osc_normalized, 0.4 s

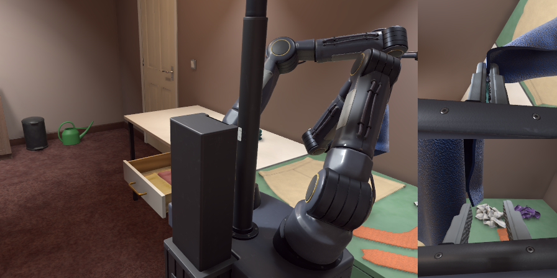R 538 13 1108, 96 -23 -14, -20 -95 24, 39. L 615 42 1330, 71 43 -56, -48 -29 -83, 3. Base. Camera -522 -544 1491, 54 77 -33, 82 -57 2

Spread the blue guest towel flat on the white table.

[0.000, 0.000, 0.000, 0.000, 0.000, 0.000, 0.29, 0.000, 0.000, 0.000, 0.000, 0.000, 0.000, 0.99, 0.000, 0.000, 0.000]
